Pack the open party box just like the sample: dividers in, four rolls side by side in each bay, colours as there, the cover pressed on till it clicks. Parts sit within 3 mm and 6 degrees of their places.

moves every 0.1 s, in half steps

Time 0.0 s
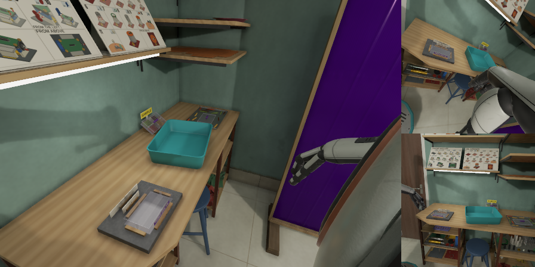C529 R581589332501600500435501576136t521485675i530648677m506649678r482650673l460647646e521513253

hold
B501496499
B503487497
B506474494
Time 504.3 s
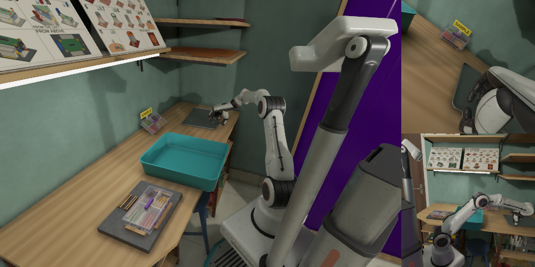C529 R535654560485599506409484538002t524549655i526584657m509561604r486557593l470556584e580576447

hold
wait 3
R499496496
hold
hold
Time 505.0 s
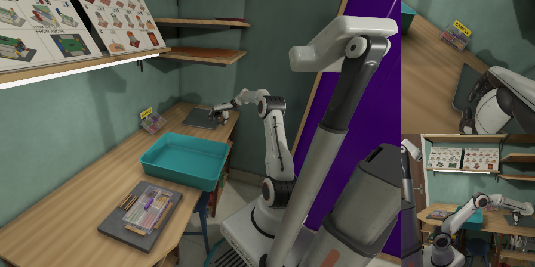C529 R535654559485599506409484538002t524549655i526584657m509561605r486557594l470556584e580576446

hold
R502488492500498500500t500497500i499502500
R499474485500496500500t500492500i499508500
R498464471500494498500t500491500i499508500
R493464452498490498500
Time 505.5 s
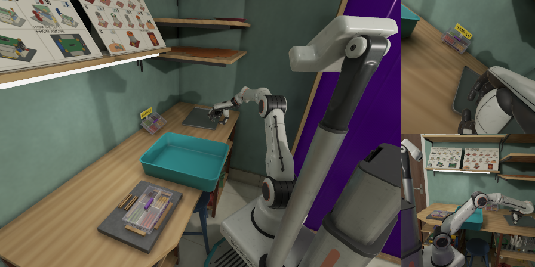C529 R535650556485599506408484535012t524543655i525591657m508562605r486557594l470556584e580573444

R490464429499484496500
R487466410497478495500i500501499
R480470394497472495500
R476472383497466493500
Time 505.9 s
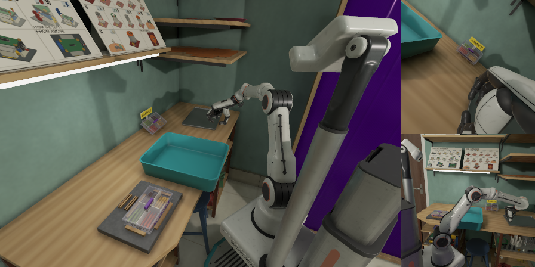C529 R532643538488599504403487521016t524540655i525593656m508562605r486557594l470556584e579564432

R471474378495464493500
R467474379495462493500
R463476378496460491500
R461478380496460491500
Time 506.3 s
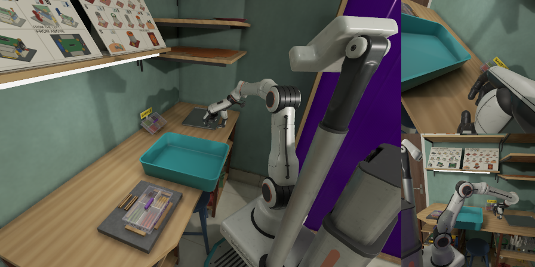C529 R525638512493600502400493493016t524540655i525594656m508562605r486557594l470556584e577556418

R456482381496458491500
R452482382498456491500
R448482382498456491500
R447486386497458493500
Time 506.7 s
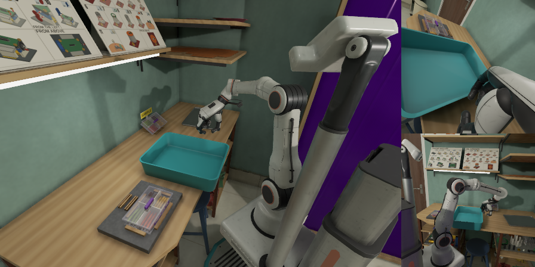C529 R515634486499600502407500462016t524540655i525594656m508562605r486557594l470556584e575552406

R441488386499458494500
R437488388500458492500
R434490389502458492500
R430494390501458494500
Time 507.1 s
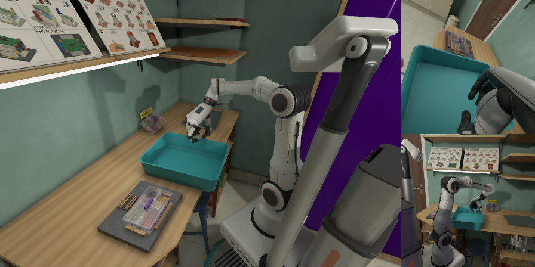C529 R502632462505600505424507435016t524540655i525594656m508562605r486557594l470556584e574551398

R427494394501460496500
R425496395501460496500
R422498399503462496500
R419500402502466498500
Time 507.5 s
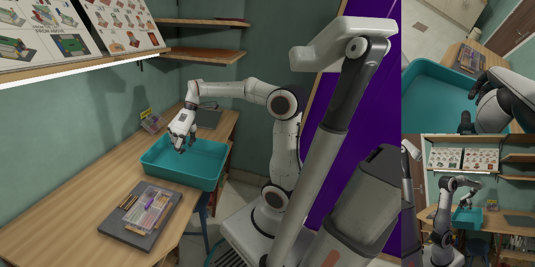C529 R485631440507599510447513416016t524540655i525594656m508562605r486557594l470556584e569551395

R424502412502470500500
R432504423502474500500
R445506440500480500500
R456510453500486502500
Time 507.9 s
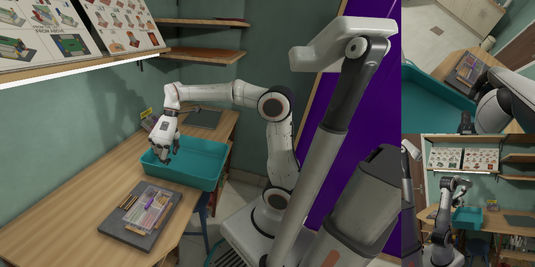C529 R470632424507599514465516408016t524540655i525594656m508562605r486557594l470556584e561553396

R471514470500490502500
R482514480
R492510490
hold
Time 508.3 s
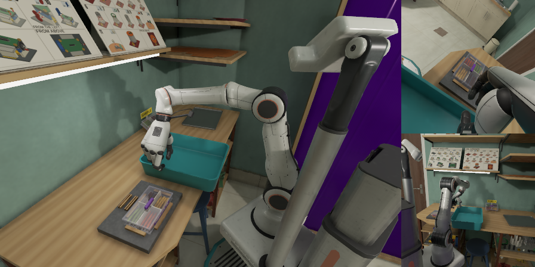C529 R465635419506599515469516406016t524540655i525594656m508562605r486557594l470556584e558554396

hold
R502498500500498502500
hold
hold
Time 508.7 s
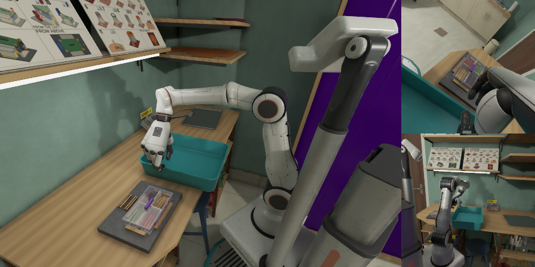C529 R465635419505599515470515406016t524540655i525594656m508562605r486557594l470556584e558554396

hold
hold
R504498503
R505498503
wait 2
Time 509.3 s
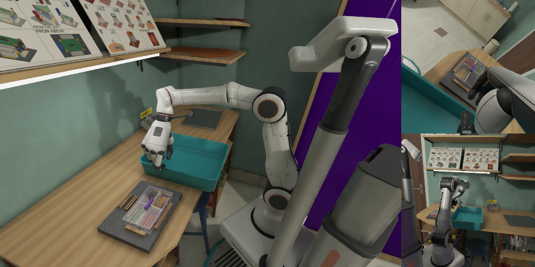C529 R465635419505599515470515406016t524540655i525594656m508562605r486557594l470556584e558554396

R502498500
hold
R500504502500502500500
R497512505500504500500
R497528505
R500550502
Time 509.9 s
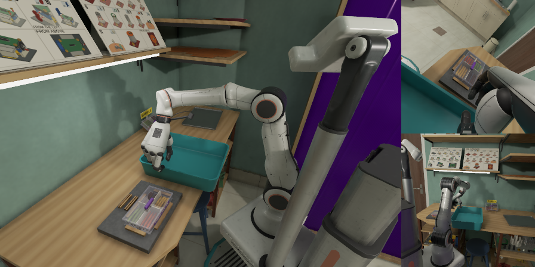C529 R464639420506599515468516407016t524540655i525594656m508562605r486557594l470556584e557554396

R500552500
R502532500
R504508499
R504500499
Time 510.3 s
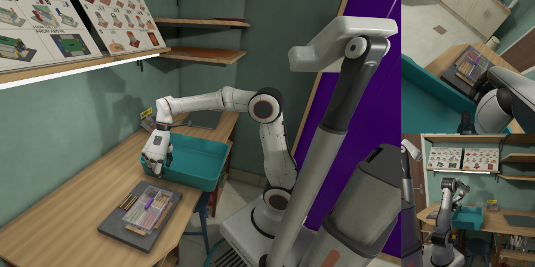C529 R464647420506599514468516406016t524540655i525594656m508562605r486557594l470556584e555555397

R502498500
hold
Rt500506500i500495500
hold
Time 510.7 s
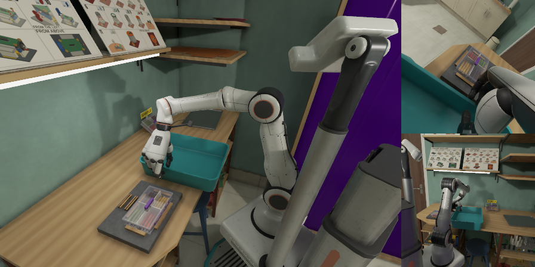C529 R464647420505599515468516407012t524543655i525591656m508562605r486557594l470556584e555555397

Ri500495500
Ri500495500m500500501
Ri500495500
Rt500502500i501495500
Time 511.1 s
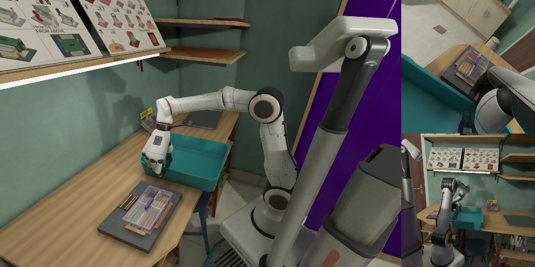C529 R464647420505599515468516406006t524546655i525586657m509561605r486557594l470556584e555555397

Rt500503500i501495500
Rt500504500i501495500
Rt500504500i500495500
Rt500504500i500495500
